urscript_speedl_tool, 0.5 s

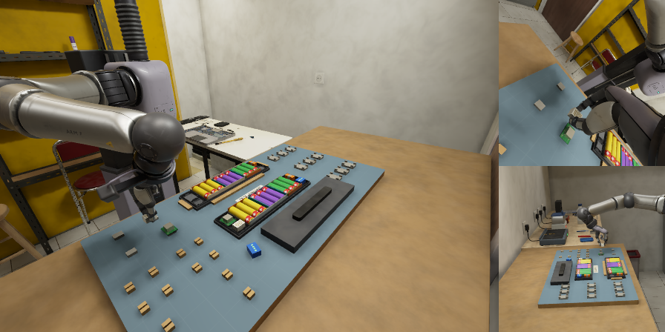R -211 275 362, 0 100 0, -74 0 67, 3, tips 13 29 104, 14 51 105, 6 37 53, -9 35 47. Base. Camera 350, -2 44 90, 100 4 0

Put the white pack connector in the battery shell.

speedl(in_tool([-0.185, 0.036, 0.021, -0.01, 0.00, 0.02]), a=5)
rq_move(255)
set_thumb([0.000, 0.000, 0.000])
set_index([0.000, 0.000, 0.000])
set_middle([0.000, 0.000, 0.000])
set_ring([0.000, 0.000, 0.000])
set_base([0.000, 0.000, 0.000])
